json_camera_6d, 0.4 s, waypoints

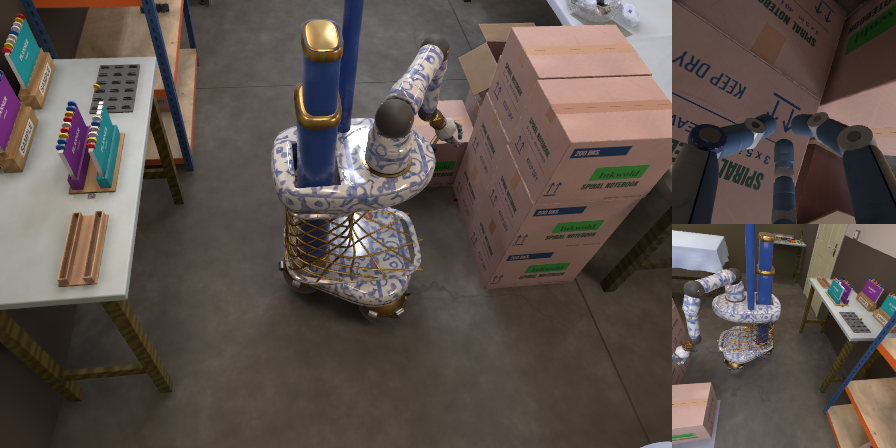R 501 -346 2139, 62 32 72, -25 -79 56, 16, tips 0 -16 147, 14 8 147, -14 8 147. Base. Camera 1915, 6 -59 -80
{"arm": {"position": [0.501, -0.346, 2.139], "rotation": [-0.748, 0.526, 0.405, -0.248, -0.787, 0.564], "gripper": 0.016, "thumb": [0.000, -0.016, 0.147], "index": [0.014, 0.008, 0.147], "middle": [-0.014, 0.008, 0.147]}, "base": [0.000, 0.000, 0.000]}

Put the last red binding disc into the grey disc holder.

{"arm": {"position": [0.495, -0.286, 2.221], "rotation": [-0.748, 0.526, 0.405, -0.248, -0.788, 0.564], "gripper": 0.016, "thumb": [0.000, -0.016, 0.147], "index": [0.014, 0.008, 0.147], "middle": [-0.013, 0.008, 0.147]}, "base": [0.000, 0.000, 0.000]}
